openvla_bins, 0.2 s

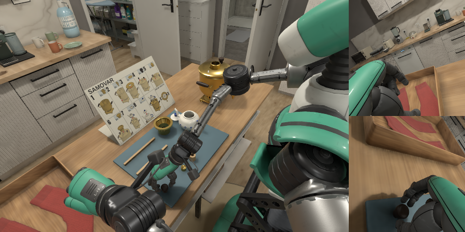R -36 259 712, 7 76 65, -97 19 -13, 31, tips 15 24 124, 24 70 126, 6 70 125, -10 41 66, -21 39 60. L -190 171 465, -28 43 86, 86 51 3, 32, tips 16 -14 124, 15 -79 126, 6 -44 74, -10 -40 66, -21 -39 60. Base. Camera 699, -6 -76 -65

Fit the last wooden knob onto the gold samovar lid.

128 129 129 128 128 128 63 127 129 128 128 125 128 128 125 128 128 128 128 128 128 128 128 128 128 128 128 128 86 128 128 128 128 128 128 128 128 128 128 128 128 128 128 128 128 128 128
